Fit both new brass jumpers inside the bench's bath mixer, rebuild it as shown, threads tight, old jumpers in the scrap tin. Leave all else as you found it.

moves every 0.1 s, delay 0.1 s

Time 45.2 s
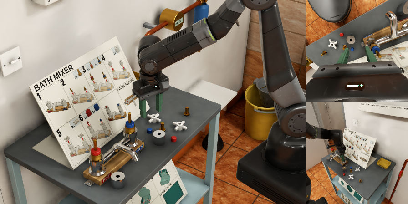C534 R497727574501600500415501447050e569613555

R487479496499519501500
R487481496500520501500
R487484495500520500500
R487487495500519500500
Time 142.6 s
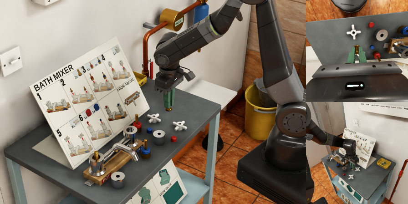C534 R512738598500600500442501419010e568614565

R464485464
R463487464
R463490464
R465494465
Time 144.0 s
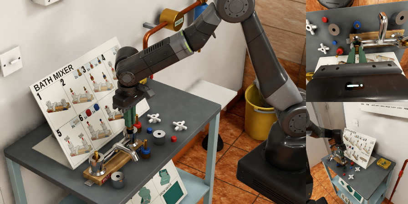C534 R481735568500600500442500419010e553621553

hold
R502499501
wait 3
R501500500
R501502500
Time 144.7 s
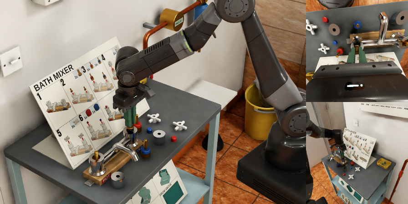C534 R481735568500600500442500419010e553621553

R501505500
R501508500
R501509500
R501507500
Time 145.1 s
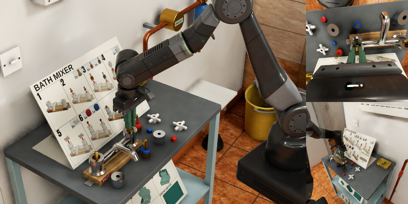C534 R481738568500600500442500419010e552622553

R501503500
hold
hold
R502500500500500500520
hold
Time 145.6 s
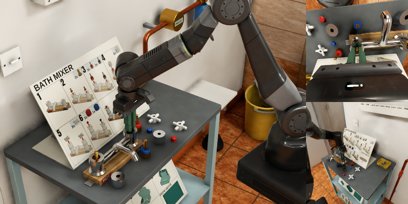C534 R481740568500600500442500419010e551623553

hold
R501499500
hold
R501499500
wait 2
R501492500
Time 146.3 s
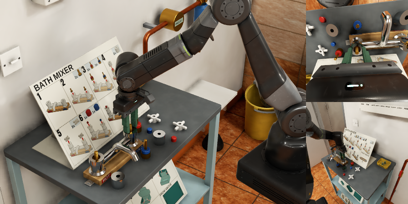C534 R481740568500600500442500419030e551623553

R501484501
R502478504
R504478510500500500520
R506486525
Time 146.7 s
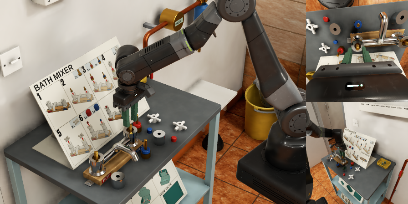C534 R481733570500600500442500419030e554621553

R509497540
R510509546
R509517542
R506519528
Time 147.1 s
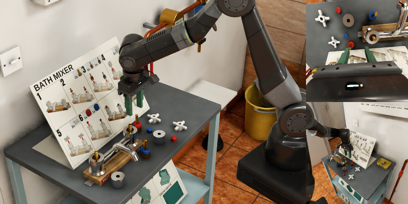C534 R484734586500600500442500419050e555620560

R504515514
R503508505
hold
hold
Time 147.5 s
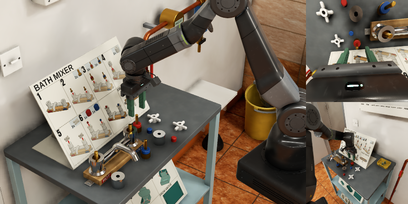C534 R486739592500600500442500419050e552622564

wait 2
R501505500
R501512500
R501522500
R501529500
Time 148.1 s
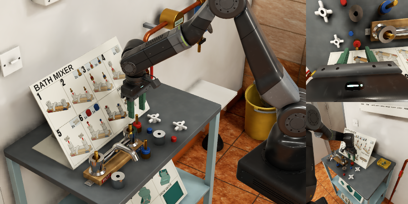C534 R486742592500600500442500419050e550623564

R501530500
R502527500
R502520500
R501512500
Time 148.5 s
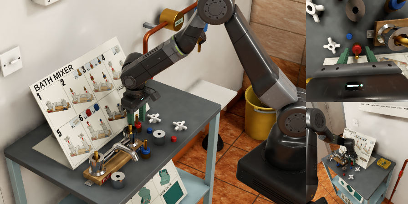C534 R485755592500600500442500419050e543629565

R502505500
R502501500
hold
R501499500500500500460
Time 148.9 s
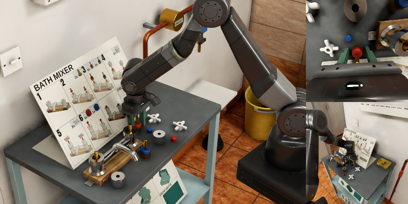C534 R486758592500600500442500419050e541630566

R501499500500500500460
R501499500500500500460
hold
R501499500500500500464
hold
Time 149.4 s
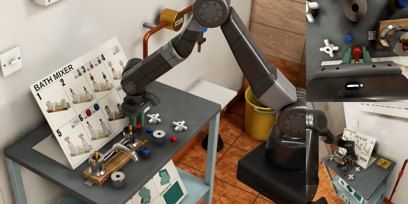C534 R485759592500600500442500419030e541631566

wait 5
R502492499
R501483498
R499469494500497500500
R495459489500493500500
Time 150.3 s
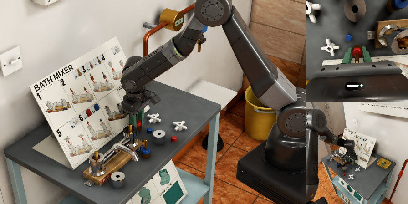C534 R485755592500600500442500419030e543629565

R491455480500488500500
R488458473500484500500
R485465469500482500500
R484472467500481500500
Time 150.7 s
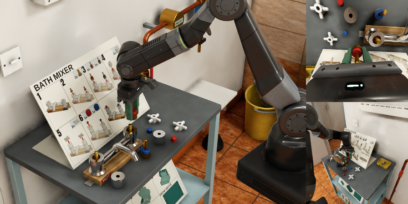C534 R481737584500600500457501410030e551623560

R484477467500481500500
R485481467499481500500
R485484468499481500500
R485487468500481501500
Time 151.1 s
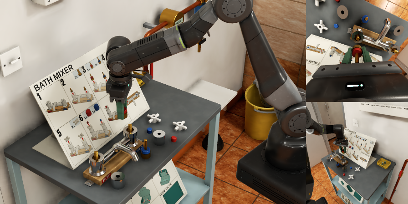C534 R474727569501600500484501401030e552622553

R485489467500481501500
R485491467500481500500
R485494467500481500500
R485497467499481500500
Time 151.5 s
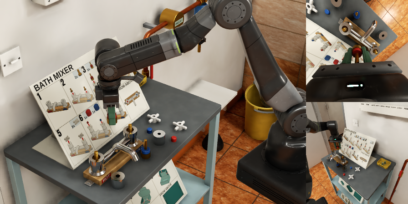C534 R466722555500600501514501401030e550623547

R484499468499481500500
R485504469500482500500
R487513471500484501500
R490520477500486501500
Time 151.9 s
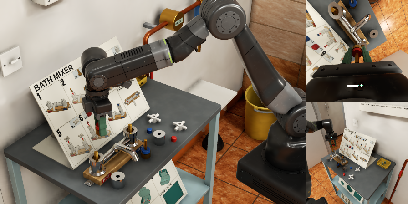C534 R459723540501600501541500409030e544628541

R494520487499492500500
R499515496
R501508500
R501501500500500501500
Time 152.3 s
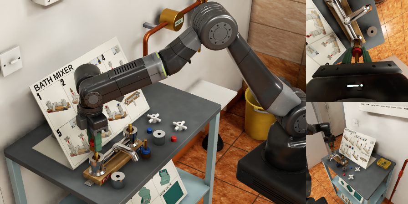C534 R456731534501600500553500415030e539633537

hold
hold
R502500500
R502502500
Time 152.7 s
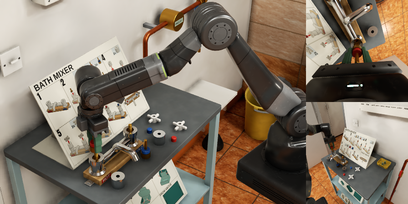C534 R456732534500600500553500415030e539633537

R502505500
R501508501
R501512501
R501514500
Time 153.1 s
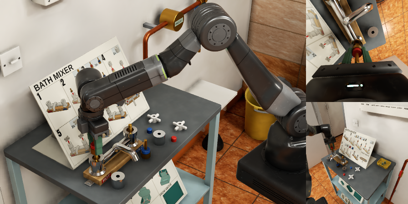C534 R456735534500600500553500415030e538634537

R501510500
R501504500
hold
hold
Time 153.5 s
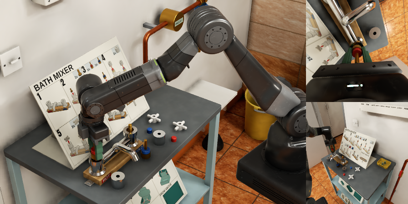C534 R456739534500600500553500415030e537635536

R501500499500516500500
R501500499500534500500
R501500500500545500500
R501500500500552500500
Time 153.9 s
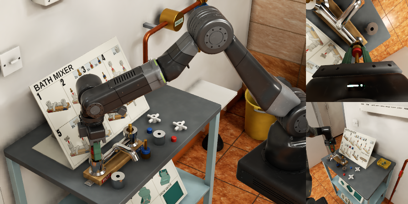C534 R456739534500600500522500403030e537635536

R501500500500555500500
R501500500500555500500
R501500500500555500500
R501500500500555500500
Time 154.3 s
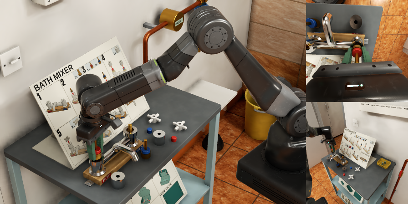C534 R456739534500600500444500417030e537635536

R501500500500555500500
R501500500500555500500
R501500500500555500500
R501500500500555500500
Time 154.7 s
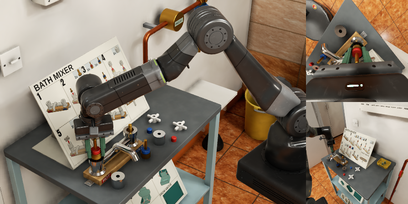C534 R456739534500600500401500487030e537635536

R501500500500555500500
R501500500500554500500
R501500500500549500500
R501500500500540500500
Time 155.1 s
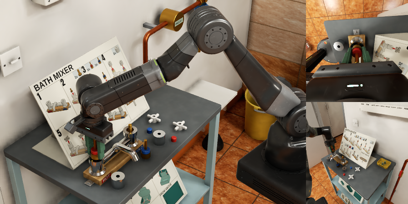C534 R456739534500600500422500563030e537635536

R501500500500523500500
hold
hold
hold
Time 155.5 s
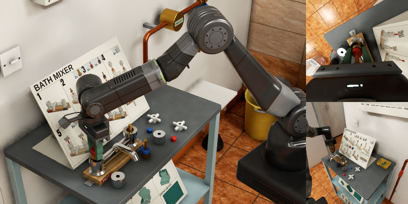C534 R456739534500600500444500583030e537635536

R502501500500500500513
hold
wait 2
R501500500
hold
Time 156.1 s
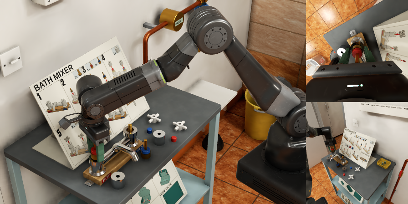C534 R456740534500600500444500583043e537635536

R501498500500492500500
R501499500500480500500
R501499500500466500500
R501499500500454500500
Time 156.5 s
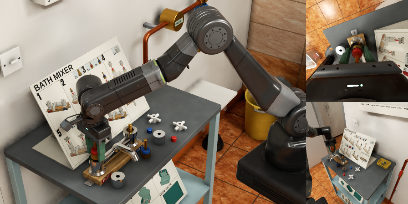C534 R456740534500600500428500569043e537635536

R501499500500447500500
R501499500500445500500
R501499500500445500500
R502499501500445500500
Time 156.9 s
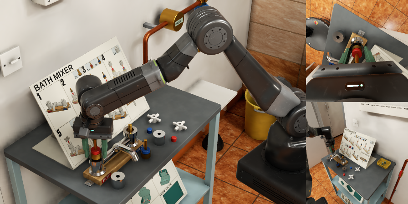C534 R456740534500600500400500497043e537635536

R502499501499445500500
R501499500499445500500
R501499500500445500500
R501499500501445500500
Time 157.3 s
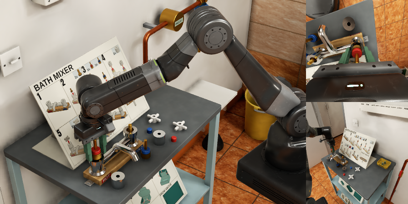C534 R456740534500600500435500424043e537635536

R501499500500446500500
R501499500500446500500
R501499501500445500500
R501499500500445500500
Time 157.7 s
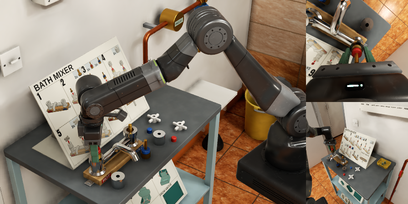C534 R456739534500600500513500401043e537635536

R501499500500445500500
R501499500500445500500
R502499500500445500500
R501499500500445501500
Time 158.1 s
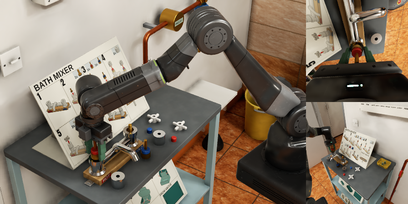C534 R456739534500600500582500443043e537635536

R501499500500445501500
R501499501500445500500
R501499500500445500500
R501499500500445500500
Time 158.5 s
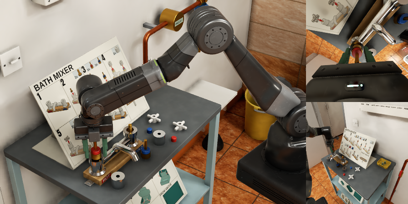C534 R456739534500600500597500523043e537635536

R502499500500445500500
R501499500500445500500
R501499500500451500500
R501499500500460500500
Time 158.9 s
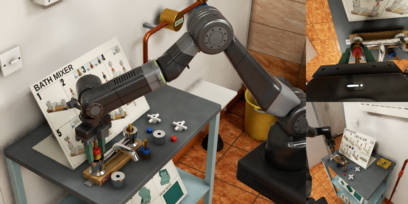C534 R456739534500600500549500587043e537635536

R502499501500473500500
R501499501500488501500
R501499500
hold
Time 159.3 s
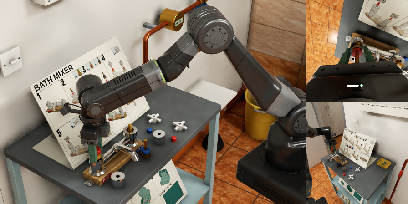C534 R456739534500600500518500598043e537635536

R501499500500500500460
R501499500500500500460
R501499500500501500460
hold
R501499501500500500461
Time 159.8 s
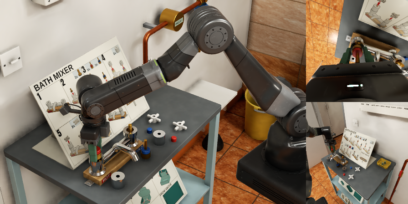C534 R456739534500600500519500598031e537635536

hold
hold
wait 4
R501499499499513500500
R501499499499528500500
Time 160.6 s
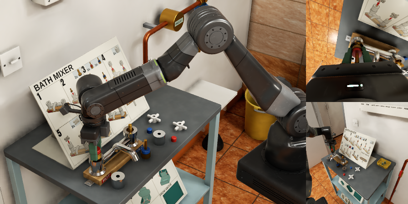C534 R456739534500600500521500598030e537635536

R501499499500541500500
R501499500500550500500
R501499500499555500500
R501499500500556500500
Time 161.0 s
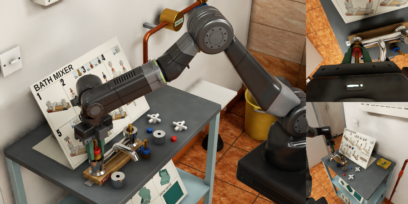C534 R456739534500600500576500565030e537635536

R501499500500555500500
R501499500500555500500
R501499500500555500500
R501499500500555501500
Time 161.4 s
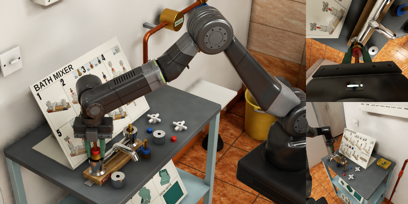C534 R456739534500600500599500486030e537635536

R501499500500555501500
R501499500500555500500
R501499500500555500500
R501499500500555500500
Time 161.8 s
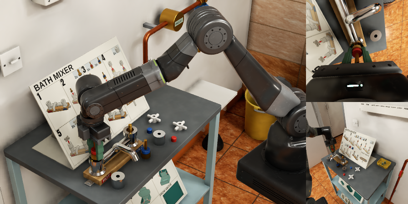C534 R456739534500600500556500417030e537635536

R501499500500555500500
R501499500500555500500
R501499500500555500500
R501499499500555500500
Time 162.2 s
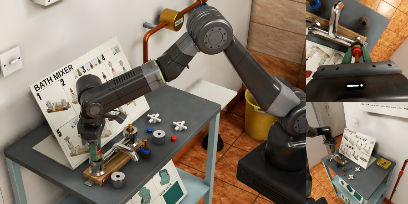C534 R456739534500600500476500403030e537635536

R501499499500555500500
R501499499500555500500
R501499500500555500500
R501499500500555500500
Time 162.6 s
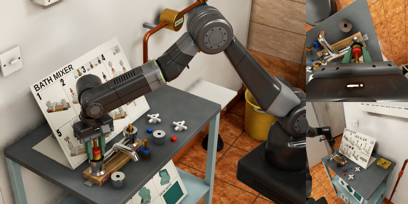C534 R456740534500600500412500453030e537635536

R501499500500555500500
R501499499500555500500
R501499499500555500500
R501499499500553500500
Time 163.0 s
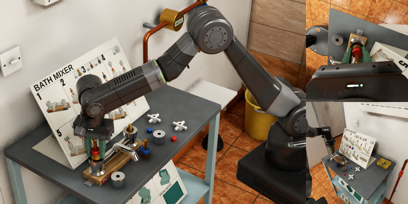C534 R456740534500600500406500534030e537635536

R501499499500545500500
R501499499500534500500
R501499499500519500500
hold
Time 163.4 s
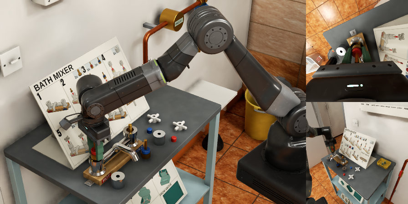C534 R456740534500600500442500581030e537635536

hold
R501499499500500500513
hold
hold
hold
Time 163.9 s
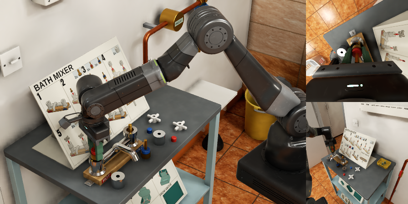C534 R456740534500600500444500583030e537635536

R502499501500497500500
R502499501500486500500
R501499501500473500500
R501499500500460500500
